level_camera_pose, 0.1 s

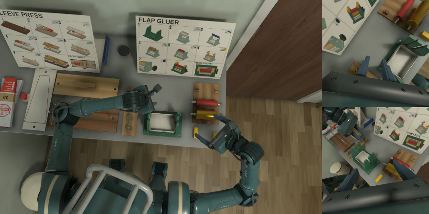R 190 917 142, -55 64 53, 70 1 71, 100. L -31 997 276, 32 91 27, 32 17 -93, 33. Base. Camera 1122, 1 97 23, 100 -1 0
R548729286445564553570501571100 L492749319532591527532517407033 B500500500

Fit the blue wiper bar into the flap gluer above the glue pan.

L485749328527589538546522414021
